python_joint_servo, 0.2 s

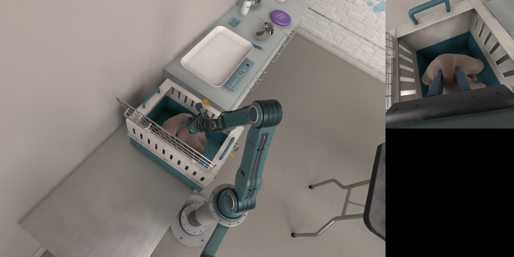R joints 44 25 138 -25 -18 -37, 381 -204 314, 68 -8 -73, -12 -99 0, 27. Camera 193 289 1219, 13 -47 -87, -81 -56 17
arm.servo_j([0.763, 0.437, 2.412, -0.445, -0.314, -0.648])
arm.gripper.move(0.027)

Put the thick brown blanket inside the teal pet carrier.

arm.servo_j([0.755, 0.601, 2.409, -0.450, -0.440, -0.709])
arm.gripper.move(0.018)
